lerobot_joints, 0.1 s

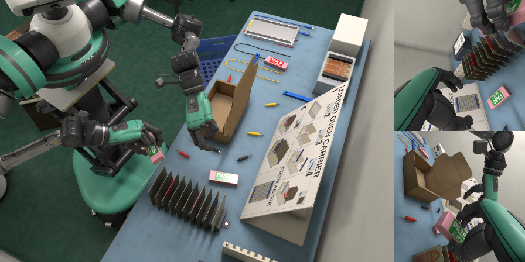R joints 41 68 -28 130 72 -43 -15, 490 -136 176, 51 16 -84, 39 83 39, 32, tips 15 23 124, 23 71 125, 6 69 125, -10 43 56, -22 42 51. L joints 79 18 -56 89 49 -72 -18, 620 -25 194, 48 17 -86, -39 92 -4, 55, tips 15 -12 124, 24 -82 125, 6 -83 125, -10 -40 66, -21 -40 60. Torso joints 236. Base. Camera 892 -459 961, -34 46 -82, 83 56 -3
{"right_j1.pos": 40.9, "right_j2.pos": 67.7, "right_j3.pos": -28.4, "right_j4.pos": 130.5, "right_j5.pos": 71.7, "right_j6.pos": -43.5, "right_j7.pos": -15.2, "right_grip.pos": 33, "right_thumb_x.pos": 15.3, "right_thumb_y.pos": 23.2, "right_thumb_z.pos": 124.2, "right_index_x.pos": 23.1, "right_index_y.pos": 70.5, "right_index_z.pos": 125.3, "right_middle_x.pos": 6.3, "right_middle_y.pos": 68.9, "right_middle_z.pos": 125.3, "right_ring_x.pos": -9.9, "right_ring_y.pos": 43.0, "right_ring_z.pos": 55.9, "right_little_x.pos": -21.7, "right_little_y.pos": 41.7, "right_little_z.pos": 51.2, "left_j1.pos": 79.3, "left_j2.pos": 18.3, "left_j3.pos": -55.9, "left_j4.pos": 88.7, "left_j5.pos": 49.4, "left_j6.pos": -72.2, "left_j7.pos": -18.4, "left_grip.pos": 58, "left_thumb_x.pos": 15.1, "left_thumb_y.pos": -12.0, "left_thumb_z.pos": 124.3, "left_index_x.pos": 23.8, "left_index_y.pos": -82.0, "left_index_z.pos": 125.3, "left_middle_x.pos": 5.8, "left_middle_y.pos": -82.7, "left_middle_z.pos": 125.2, "left_ring_x.pos": -9.9, "left_ring_y.pos": -40.0, "left_ring_z.pos": 66.2, "left_little_x.pos": -21.2, "left_little_y.pos": -39.5, "left_little_z.pos": 59.8, "t1.pos": 236.3, "forward.pos": 0.0, "left.pos": 0.0, "turn_left.pos": 0.0}

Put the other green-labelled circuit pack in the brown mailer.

{"right_j1.pos": 40.9, "right_j2.pos": 67.7, "right_j3.pos": -28.3, "right_j4.pos": 130.5, "right_j5.pos": 71.8, "right_j6.pos": -43.4, "right_j7.pos": -15.2, "right_grip.pos": 17, "right_thumb_x.pos": 14.6, "right_thumb_y.pos": 36.2, "right_thumb_z.pos": 121.2, "right_index_x.pos": 23.5, "right_index_y.pos": 66.6, "right_index_z.pos": 124.0, "right_middle_x.pos": 6.0, "right_middle_y.pos": 59.0, "right_middle_z.pos": 122.1, "right_ring_x.pos": -10.1, "right_ring_y.pos": 43.3, "right_ring_z.pos": 55.6, "right_little_x.pos": -21.1, "right_little_y.pos": 40.9, "right_little_z.pos": 51.6, "left_j1.pos": 78.0, "left_j2.pos": 14.6, "left_j3.pos": -58.8, "left_j4.pos": 82.7, "left_j5.pos": 46.3, "left_j6.pos": -68.1, "left_j7.pos": -20.1, "left_grip.pos": 59, "left_thumb_x.pos": 15.2, "left_thumb_y.pos": -11.4, "left_thumb_z.pos": 124.3, "left_index_x.pos": 23.9, "left_index_y.pos": -82.3, "left_index_z.pos": 125.3, "left_middle_x.pos": 5.8, "left_middle_y.pos": -83.1, "left_middle_z.pos": 125.3, "left_ring_x.pos": -9.7, "left_ring_y.pos": -40.1, "left_ring_z.pos": 66.6, "left_little_x.pos": -20.9, "left_little_y.pos": -39.6, "left_little_z.pos": 59.9, "t1.pos": 236.3, "forward.pos": 0.0, "left.pos": 0.0, "turn_left.pos": 0.0}
